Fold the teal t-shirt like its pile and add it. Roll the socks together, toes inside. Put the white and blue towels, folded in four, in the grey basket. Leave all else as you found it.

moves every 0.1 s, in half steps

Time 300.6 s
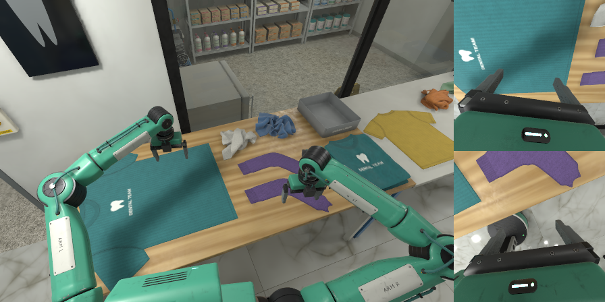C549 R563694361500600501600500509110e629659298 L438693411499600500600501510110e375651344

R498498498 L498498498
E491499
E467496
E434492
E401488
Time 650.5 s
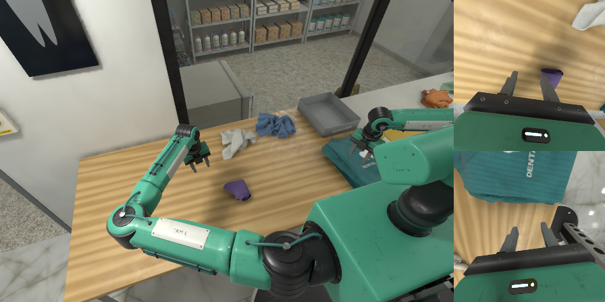C549 R634704417500600500561500421049e725633389 L465709410513599504591486538050e433654318

B531543501
B528538500
B521529500
B512517500
hold
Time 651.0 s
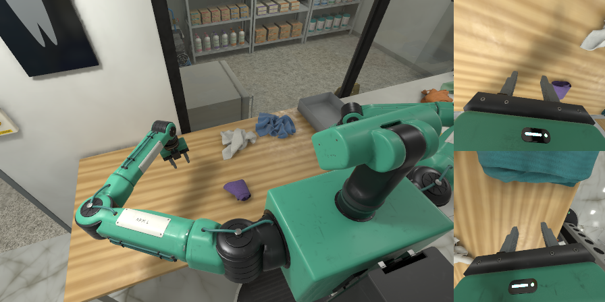C549 R615703424500600500561499421049e704633396 L445710416514599504591485538050e411654324

hold
hold
hold
hold
hold
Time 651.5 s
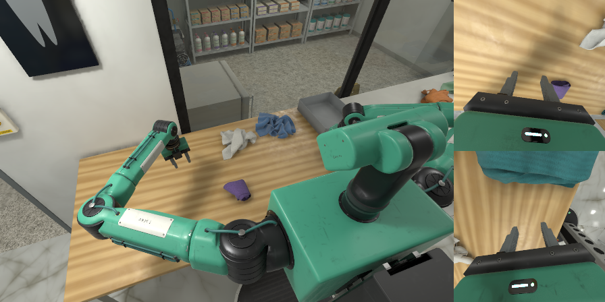C549 R616704423500600500561500421049e704633396 L446709416514599504591486538050e412654325

hold
hold
hold
hold
R492500506500496500500 L503500503500502500500
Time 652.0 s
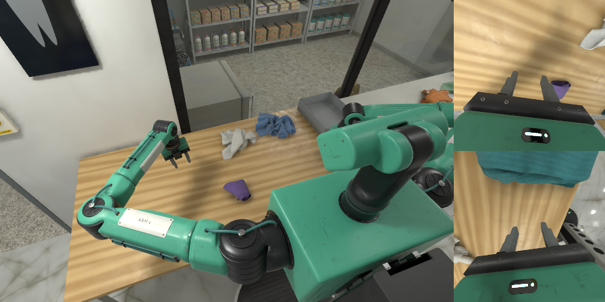C549 R616704423500600500562500421049e704633396 L446709416513599504591486538050e412654324

R481502513500494500500 L510500507
R470504522500490500500 L515502513499504502500
R462504528500486500500 L519504519499508502500
R453504535500484500500 L524504524501510503500
R447506542502482501500 L527504527501510504500
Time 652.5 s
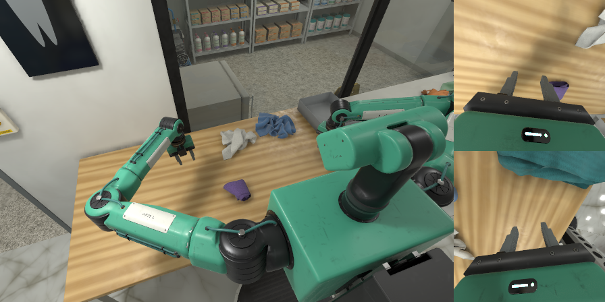C549 R606705431500600499571499429049e695631406 L451710422512599503594488532050e414655331

R444506545502480501500e442488551 L527504527501510504500
R444506545500480500500e434488550 L529504528499510504500
R444506543500480500500 L529502528499510504500
R444506543502478501500 L529504528501510503500
R444506545502478501500 L529502528501510503500
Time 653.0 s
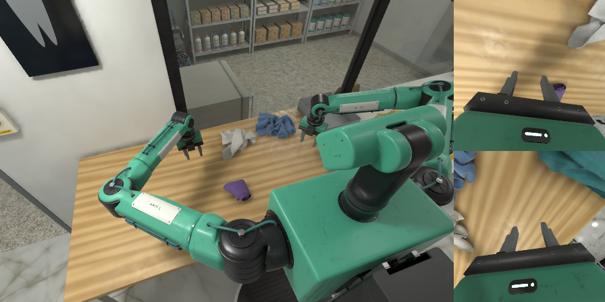C549 R590707444501600500583499445049e678629418 L459712430509600502597491523050e419656341

R444506543502480501500 L529504528501510504500
R442506543499480502500 L531504529501510504500
R444506545499480502500 L529504528501510503500
R444506545502480501500e432504529 L528502530501510503500
R444506545502480501500e431504526 L528502530499510504500
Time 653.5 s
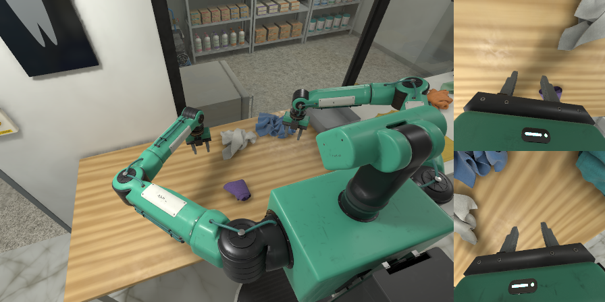C549 R574709457500600499592500462049e661631427 L467713439506600501599494514050e425657351

R444506543502480501500e429508524 L529504528499510504500
R444506543502480501500 L529504526501510504497e530500539
R442506544502480501500 L529504528501510503500e528494536
R442506544500480500500 L529504528501510503500e530496537
R444506543500480500500 L527504527501510504500e534504538
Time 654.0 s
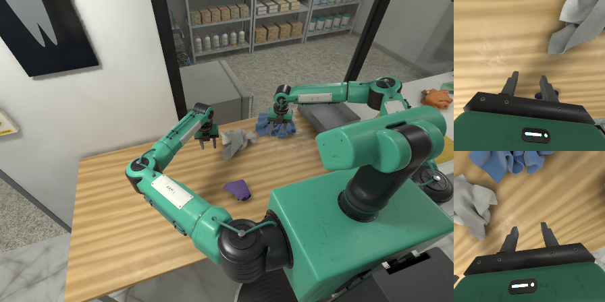C549 R558712470500600499598499480049e643633432 L474715447503600500600497504047e432656361

R444506543502480501500 L529502528501510504500
R451504537502482501500 L526502525499510502500
R459504531502484501500 L521502519499508502500
R469502524502488501500 L517500514501506503500
R480500517502492501500 L513500511501504503500
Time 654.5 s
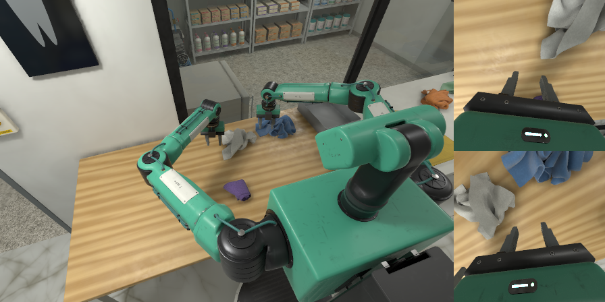C549 R546713479500600500600500495049e627637434 L480716453500600500600500496047e439657368

R489500507
hold
hold
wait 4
L501496498
hold
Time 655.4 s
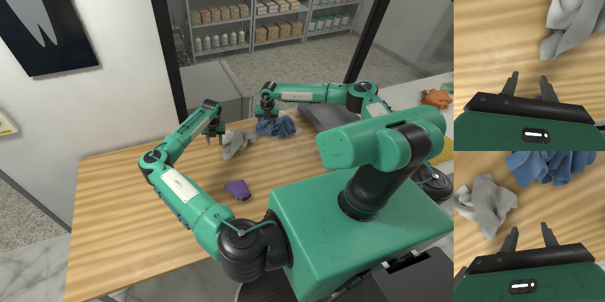C549 R545714479500600500600500496049e625638434 L480716454500600500600500496047e440657369

hold
hold
L503500499500504500500
L504500499500510500500
L506502500500516500500
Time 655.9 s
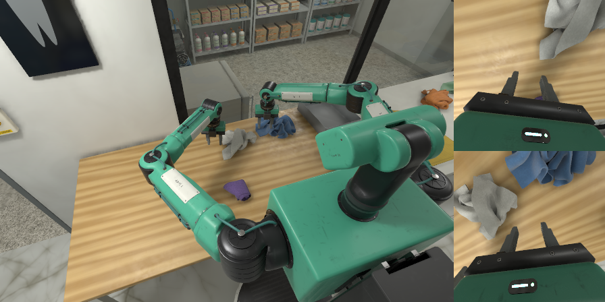C549 R545714479500600500600500496049e625638434 L481716454500600500600500491047e440657370

L508504501500520500500
L510508501500524500500
L510510501500526500500
L510512503500528500500
L510512503502528501500
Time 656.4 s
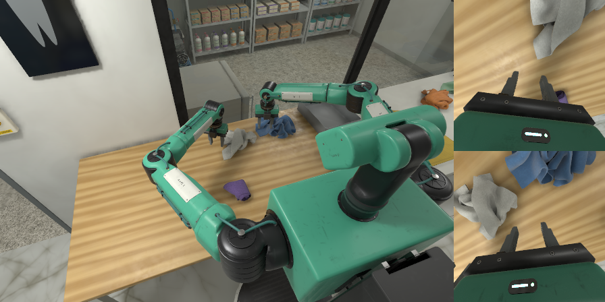C549 R545714479500600500600500496049e625638434 L483719455500600500595500467047e442658371

L512514502502528501500
L512516502501530498500e513504511
L512518502501530498500
L512516502500528500500
L512518502500528500500
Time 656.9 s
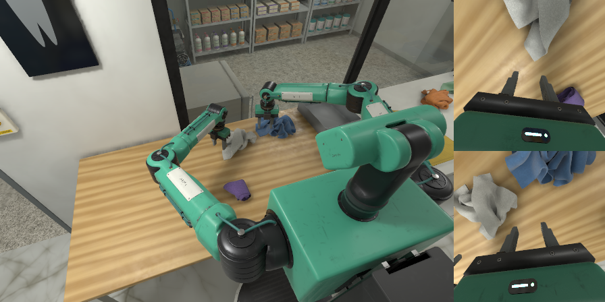C549 R545714479500600500600500496049e625638434 L486724456500600500583500445047e445660373

L511518504502528501500
L513520504502528501500
L514520502500528500500
L512522502500528500500
L512522502502528501500
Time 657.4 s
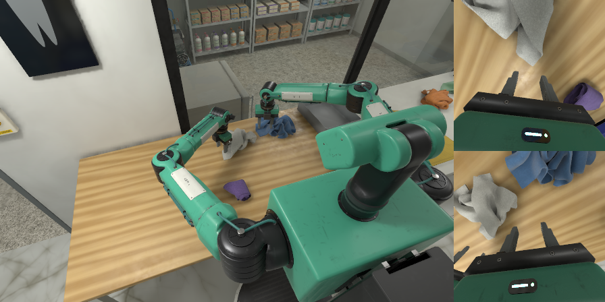C549 R545714479500600500600500496049e625638434 L489731458500600500564500423047e448663374

L514522502504528501500
L513524504505530504500
L511528504505528504500e516510509
L513528504506526502500e514508509
L511526504506524502500
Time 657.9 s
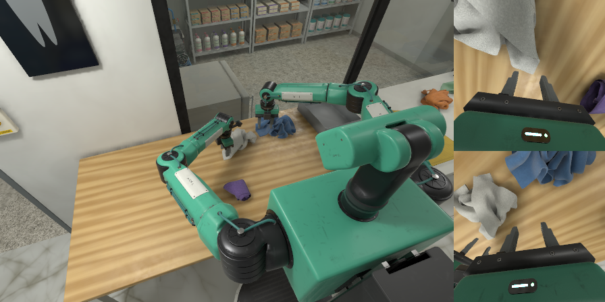C549 R545714479500600500600500496049e625638434 L493738459498600504541505409047e451665376

L510522501504522501500
L508518501504516501500
L506512500502510501500
hold
L501500498502502501500
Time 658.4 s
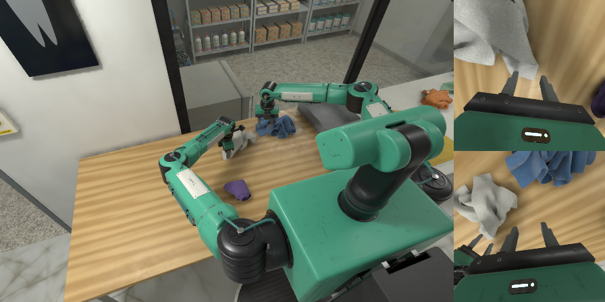C549 R545714479500600500600500496049e625638434 L494742460498600506531506405047e452667376

hold
hold
L501500498
L497510497
L493522496
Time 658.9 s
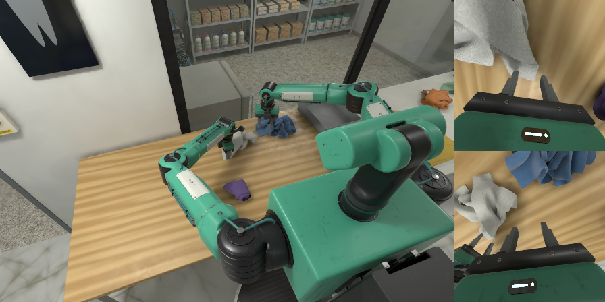C549 R545714479500600500600500496049e625638434 L494743460498600507530507405047e452668376

L489526494
L492526493
L495518494
L499508497
L501504498
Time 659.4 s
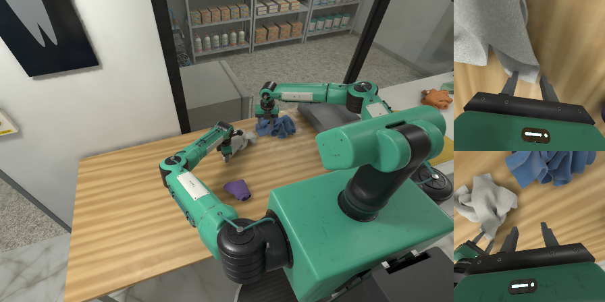C549 R545714479500600500600500496049e625638434 L492750459498600507530507405047e452671375

L501504498
L501504498
L501506498
R501498498
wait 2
L501504498500500500500
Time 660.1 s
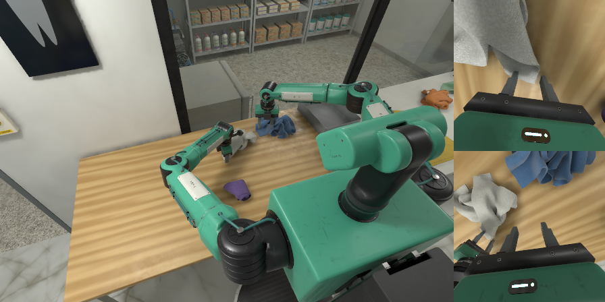C549 R545714479500600500600500496049e625638434 L492750459498600506530507405047e452671375

hold
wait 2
L500504500500500500494
hold
L499504502500500500495
hold
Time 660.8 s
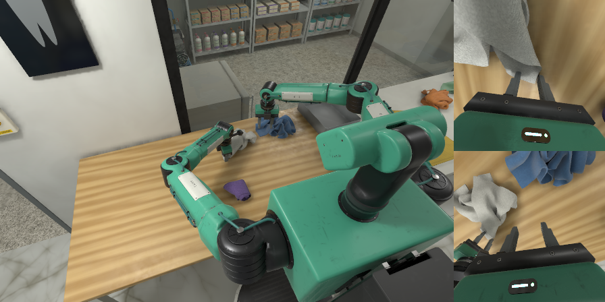C549 R545713479500600500600500496049e625638434 L492750460498600506530507405036e453671375

L499504502500500500495
L499504502
L499504502500500500495
L497506501
L498506499500500500496
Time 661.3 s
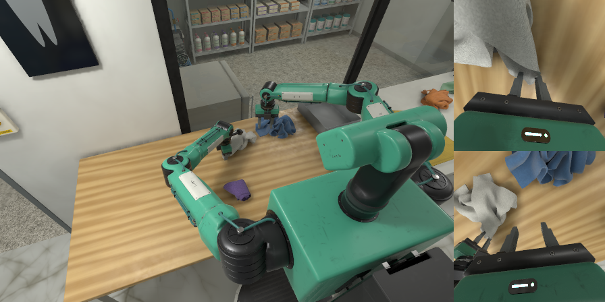C549 R545713479500600500600500496049e625638434 L492750461498600507530507405026e454671376

L499504502
L499504502498500499495
L499506502
L498506499500500500496
L497506501
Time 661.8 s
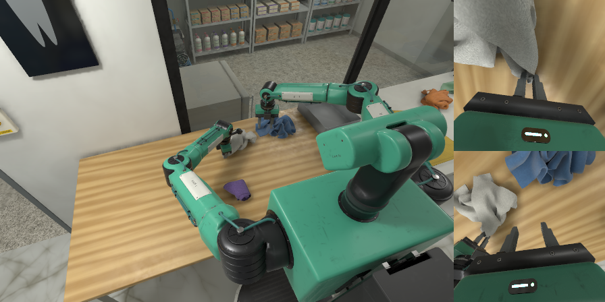C549 R545713479500600500600500496049e625638434 L491750462498600507530507405014e454672376

L498506499497500501496
L497506501
L499504502500500500496
L497506501
L497506501
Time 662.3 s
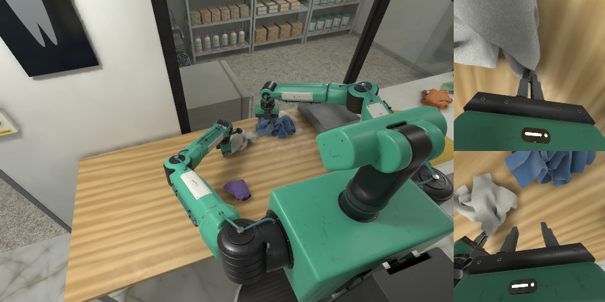C549 R545713479500600500600500496049e625638434 L491750463498600507530507405006e455672377

L497504501
hold
L498506499
hold
hold
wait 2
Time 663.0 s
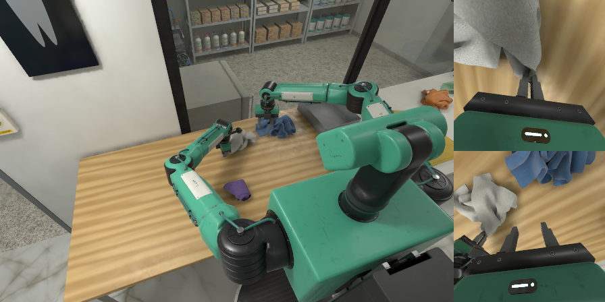C549 R545713479500600500600500496049e625638434 L491750464498600507530507405006e456672377

R503496499 L501494498
R503494497500502500500 L501482498
R506490494500504500500 L502468501502498501500
R507486490500504500500 L502454501504498501500
R510484488500506500500 L504440499506500502500
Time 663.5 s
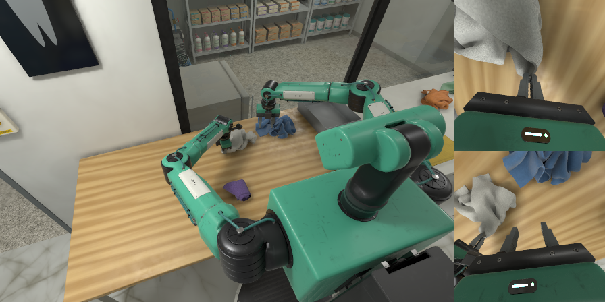C549 R546712478500600500600500493049e627637434 L491742464497600509531509405005e454669377

R512484489500506500500 L506434500505500504500
R512484487500506500500 L506432502505500504500
R513486485499508502500 L504432501504500501500e492464504
R516488484500510500500 L504432501506500502500
R516490482500510500500 L506430502508500502500
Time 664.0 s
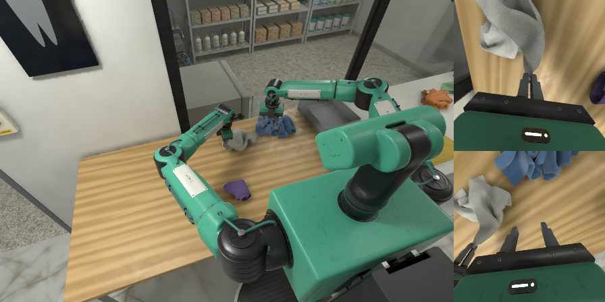C549 R550708475500600500599500485049e632634433 L492724465495599514530515406005e450659377

R517490480500512500500 L508430502508500502500
R519490481500514500500 L508430502508500502500
R521490479500514500500 L508432501508500502500
R522492478500512500500 L508432501508500502500e499464504
R524492476500514500500 L508432501508500502500
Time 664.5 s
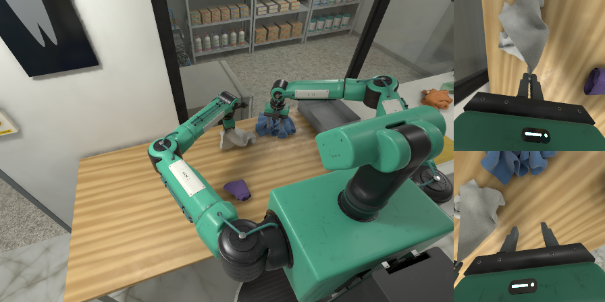C549 R555706470500600500596500473049e639632433 L494705466493597521530523407005e447651376

R524492476500514500500 L510430501508500502500
R524492476500514500500 L508432501508500502500
R523494474500512500500 L506432500508500502500
R523494474498512499500 L506430500508500502500
R521492473498514499500e518492495 L505432497508500502500
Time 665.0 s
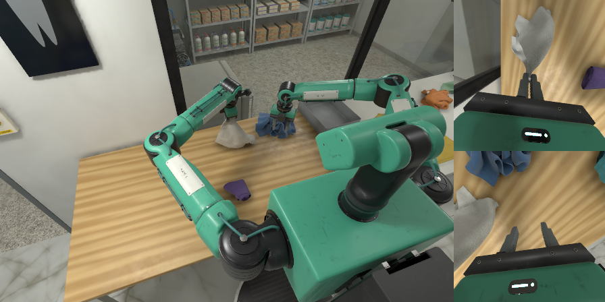C549 R561705464500600500593500462049e647630431 L496689467491596527529529409005e447642376

R522492471500514500500e521488494 L505432497508500502500
R520492471500514500500 L501432496508500502500
R519490473500516500500 L499430496508500502500
R519490473500518500500 L500430494508500502500
R520490471500520500500 L499430491508500502500e498462493
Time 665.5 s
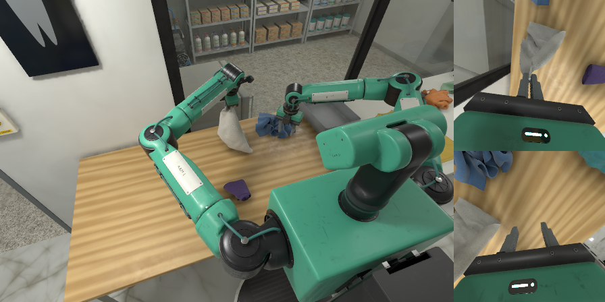C549 R567703457500600500585500447049e654627429 L497668466488593535528537411005e446633375

R520490469500522500500 L497428489508500502500
R521488467500522500500 L496426486508500502500
R521490467500520500500 L495428484508500502500
R519490468500520500500 L493430483510500503500
R517490468498520499500 L493432481510500503500
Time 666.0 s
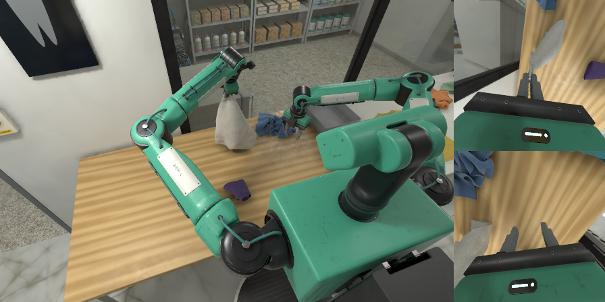C549 R573700448499600500572501431049e661625426 L496649462486590542527544415005e444624372

R516490469498520499500 L494434479508500502500
R514490469501520498500 L495438477508500502500
R512490468501520498500e510488495 L496444473506500502500e492474485
R510492470500520500500e508490494 L495448469504500501500e491474482
R509490471500520500500 L494452460
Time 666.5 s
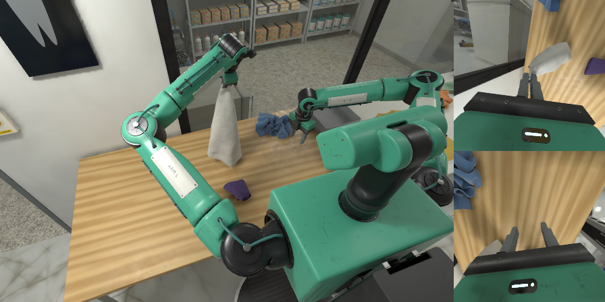C549 R576698441500600500558500418049e666623424 L494634456485587547527549417005e441616367

R509492471500520500500 L496454453
R507492473500518500500 L496458446
R506492475500518500500 L497460442
R505492477500516500500 L497468442
R506494481500514500500 L497474449
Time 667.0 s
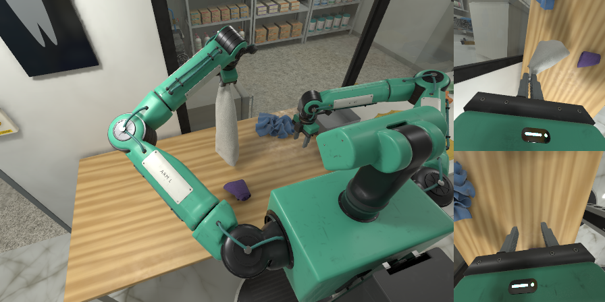C549 R578697434500600500543500410049e669622422 L493624441485587547527549417005e437612361

R504494487500510500500 L500480460
R503496490500508500500 L499488470500500500500
R502498494 L499494483
L500496494
hold
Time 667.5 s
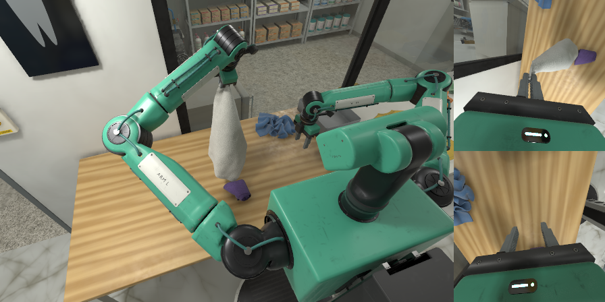C549 R579696433500600500539500408049e670621421 L493622437485587547527549417005e435611358

hold
hold
R499498496
hold
hold
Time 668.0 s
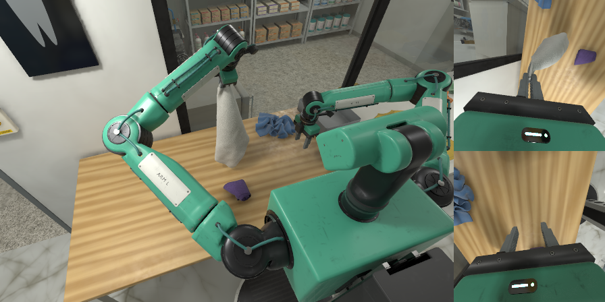C549 R579696433500600500539500408049e670621421 L493622437485587547527549417005e435611358

hold
hold
R501498498
hold
hold
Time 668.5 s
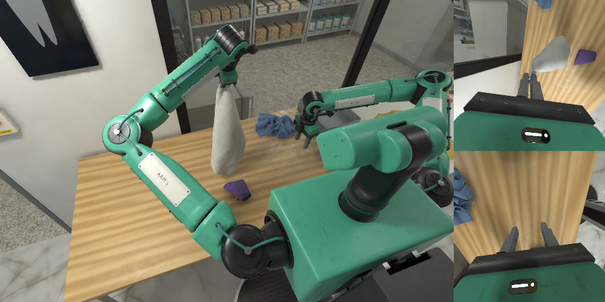C549 R579696433500600500539500408049e670621421 L493622437485587547527549417005e435611358

hold
hold
hold
hold
hold
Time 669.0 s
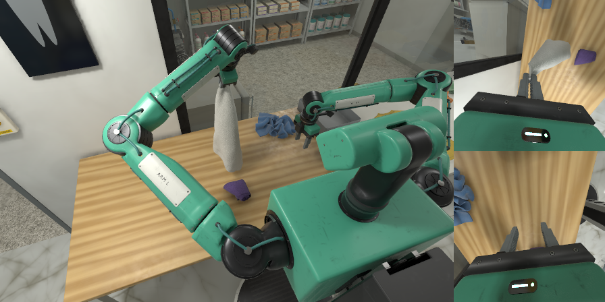C549 R579696433500600500539500408049e670621421 L493622437485587547527549417005e435611358

hold
hold
hold
hold
hold
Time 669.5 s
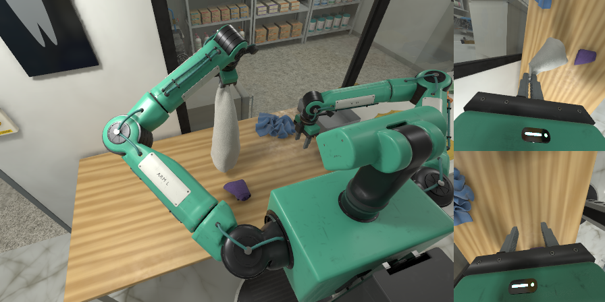C549 R579696433500600500539500408049e670621421 L493622437485587547527549417005e435611358

R498498499499500504500 L499496497499504502500
R493498502497502510500 L499496496497508501500
R490498505494502513500 L498494493495510503500e501494498
R487498508493502517500 L496494492494514505500
R482498509493504523500 L494492492492520506500
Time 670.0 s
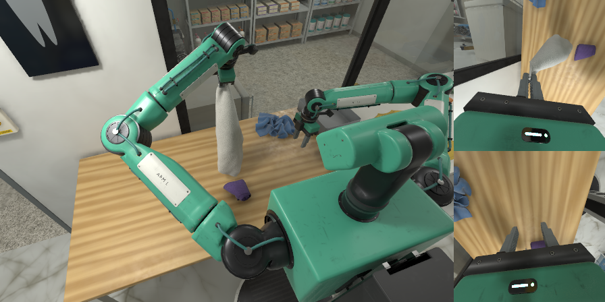C549 R577696434490599496538500407049e673624421 L493621436486588545519547414005e435610357

R477498512492504527500 L494492492491522508500
R475496513489504528500 L494492492491522510500
R474496510489504528500e516524495 L494492492489524509500
R474496510491506529500e514522494 L494492492489524507500e502484494
R472494510491506529500 L495492490489522507500e502474488
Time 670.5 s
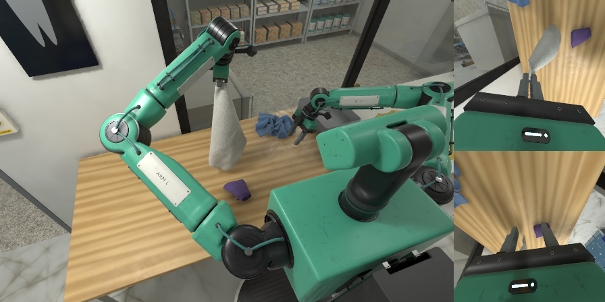C549 R569695438462592487533500406049e678631419 L491619434489592538494537407005e435608356

R472494510489504528500 L493492489489522507500e502482492
R472496508489504528500 L493494489489524507500
R470494509491504529500 L492494491492524506500
R470494509491502529500 L494494492492524506500e504486495
R468494509491500529500 L493494489490522505500e504478489
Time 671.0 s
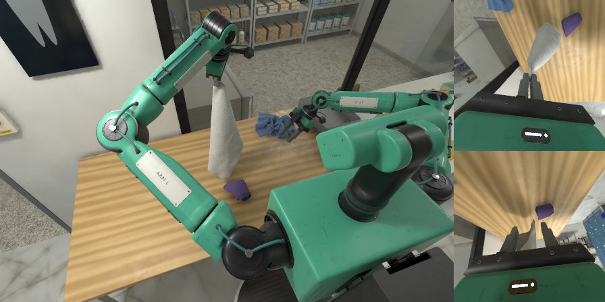C549 R562694441441579481531500405049e681639418 L489618433491594532473528408005e435604354

R468492507491500529500 L493492489491522503500e504486495
R467492506491500529500 L494492492491524503500
R464492507491500529500 L494496492491524503500
R462494509491500529500 L494496492492524504500e503492499
R462492507491502529500 L492494491492522504500e505480491
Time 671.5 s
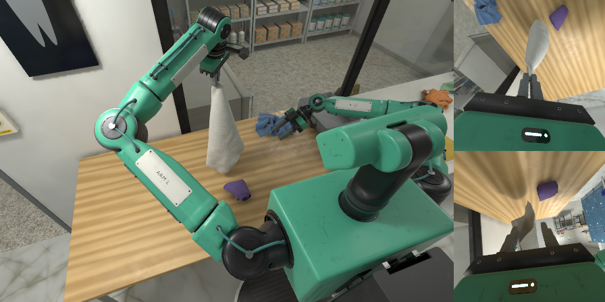C549 R553693444423558474531499405049e679650418 L488617431493597525452519414005e435601353

R461490504493502529500 L493492489491522503500e506482494
R461490504493500527500 L495494488491522503500e507486498
R463492505492500525500 L494496492492520504500e505486497
R470494503493500521500 L494496494495518503500e505488497
R477496501495500515500 L495496494496514501500
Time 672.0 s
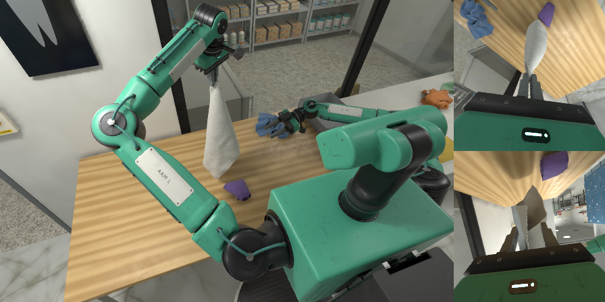C549 R543691446411536471531500405049e675662419 L486616430495598518436511424005e436597351

R484496499496500511500 L498496493496508501500
R490496497 L499496496497504501500
hold
hold
hold
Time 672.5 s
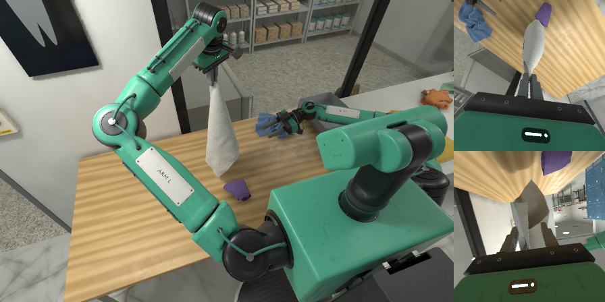C549 R540691446410531471531500405049e673665419 L486616429495598516433509427005e437597351

R501498498
L501498496
L499498496
L499498496
hold
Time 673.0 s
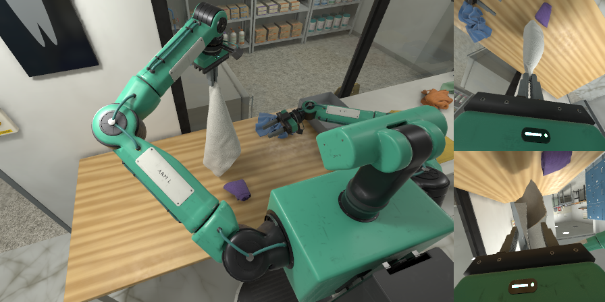C549 R541691446410531471531500405049e673665419 L486616429495598517433509427005e437597351

hold
hold
hold
hold
hold
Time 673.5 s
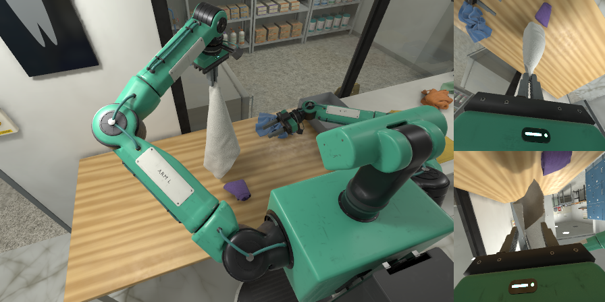C549 R541691446410531471531500405049e673665419 L486616429495598516433509427005e437597351

hold
hold
hold
hold
hold
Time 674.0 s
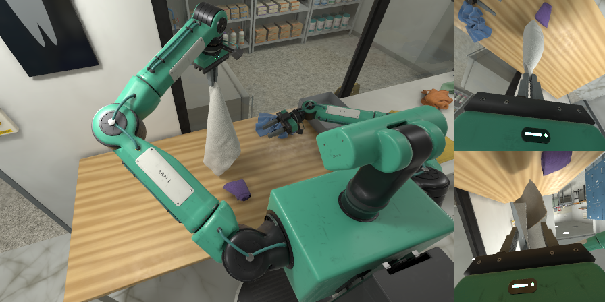C549 R541691446410531471531500405049e673665419 L486616429495598516433509427005e437597351

hold
hold
hold
hold
hold
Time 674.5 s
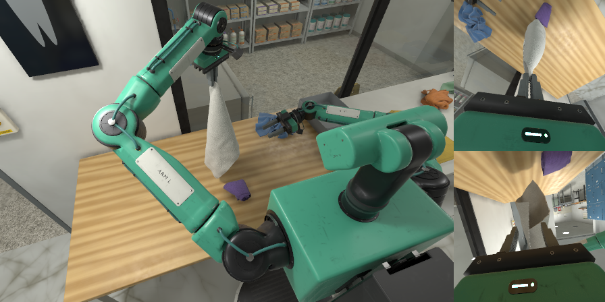C549 R541691446410531471531500405049e673665419 L486616429495598516433509427005e437597351

hold
hold
hold
hold
hold
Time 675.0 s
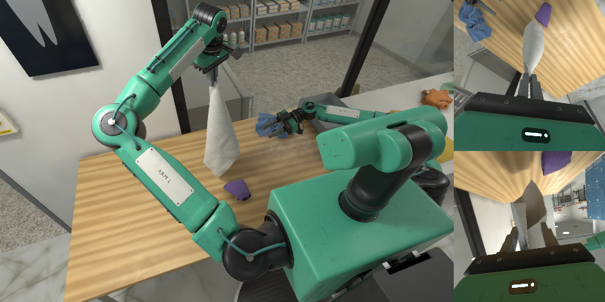C549 R541691446410531471531500405049e673665419 L486616429495598516433509427005e437597351

hold
hold
hold
hold
hold
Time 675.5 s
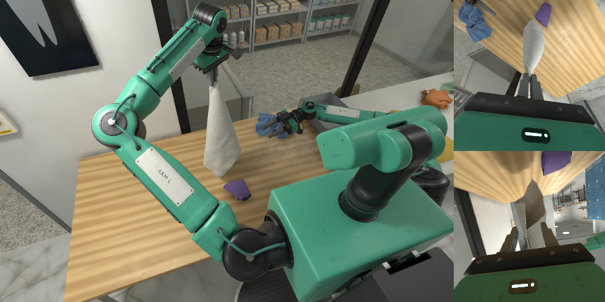C549 R541691446410531471531500405049e673665419 L486616429495598516433509427005e437597351

hold
hold
hold
hold
hold
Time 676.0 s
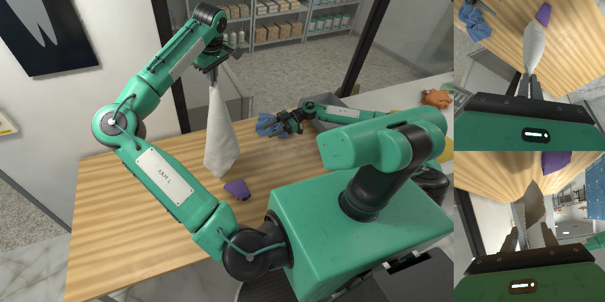C549 R541691446410531471531500405049e673665419 L486616429495598516433509427005e437597351

hold
hold
hold
hold
hold
